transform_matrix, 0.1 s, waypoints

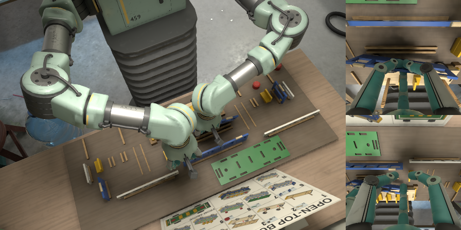R 546 -81 150, 0 0 -100, -50 -87 0, 26, tips 0 -21 146, 18 11 146, -18 11 147. L 461 35 76, -9 0 -100, 50 -87 -4, 0, tips 0 6 146, 6 -4 145, -6 -3 145. Base. Camera 781 -131 914, -44 9 -89, 38 92 -9
right matrix: 0.865 -0.502 0.003 0.546 -0.502 -0.865 -0.004 -0.081 0.004 0.002 -1.000 0.150; gripper: 0.026; thumb: 0.000 -0.021 0.146; index: 0.018 0.011 0.146; middle: -0.018 0.011 0.147
left matrix: 0.863 0.497 -0.092 0.461 0.499 -0.867 -0.005 0.035 -0.082 -0.042 -0.996 0.076; gripper: 0.000; thumb: 0.000 0.006 0.146; index: 0.006 -0.004 0.145; middle: -0.006 -0.003 0.145
base: 0.000 0.000 0.000

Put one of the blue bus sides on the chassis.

right matrix: 0.863 -0.506 0.001 0.547 -0.506 -0.863 -0.002 -0.080 0.002 0.002 -1.000 0.150; index: 0.019 0.011 0.146; middle: -0.018 0.011 0.146
left matrix: 0.863 0.498 -0.086 0.456 0.500 -0.866 0.000 0.030 -0.075 -0.043 -0.996 0.068; thumb: 0.000 -0.005 0.139; index: -0.008 0.005 0.136; middle: 0.007 0.004 0.136
base: 0.000 0.001 0.000
